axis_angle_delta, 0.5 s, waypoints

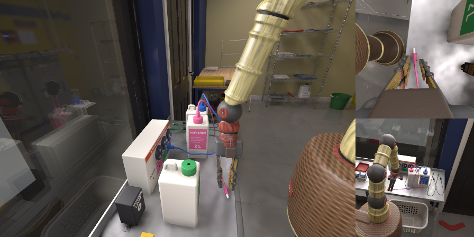R 427 87 36, -6 18 -98, 93 36 1, 28. Camera 383 574 539, 39 -81 -44, -91 -41 -5

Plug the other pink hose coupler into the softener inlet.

position: 0.0 -0.1 -1.6; rotation: -0.44 0.87 -0.23 0.2
